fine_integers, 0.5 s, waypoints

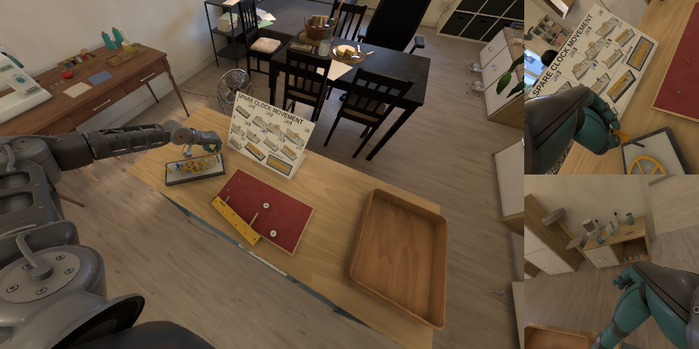R 254 -553 292, 78 25 -57, 9 -95 -29, 96, tips 15 -12 123, 21 106 124, 4 106 125, -13 107 122. L 512 536 138, 12 18 -98, -90 43 -3, 4, tips 15 -36 124, 24 -57 125, 6 -55 125, -10 -43 55. Base. Head 36 59. Camera 215 40 786, 42 31 -85, 59 -81 0
25446,-55284,29248,-25452,629,-12541,9600,1493,-1202,12307,2112,10564,12424,394,10633,12533,-1255,10668,12163,51165,53616,13798,-15744,24850,1294,447,1518,-3630,12361,2411,-5690,12519,569,-5466,12464,-998,-4307,5549,0,0,0,6289,10241

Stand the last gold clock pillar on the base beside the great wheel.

25446,-55313,29260,-25457,630,-12540,9600,1492,-1200,12307,2112,10562,12425,393,10631,12533,-1256,10666,12164,51054,54016,13307,-15915,24768,1271,0,1621,-4591,12065,2262,-5072,12300,629,-5122,12315,-995,-4286,5570,-2,2,0,6276,10241
